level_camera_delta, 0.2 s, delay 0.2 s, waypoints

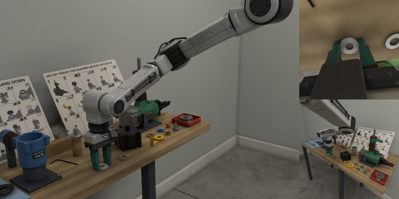R -180 543 1088, 0 100 0, 66 0 75, 40. Camera 555, -1 28 96, 100 3 0

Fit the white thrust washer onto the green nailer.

R501481502499501500491
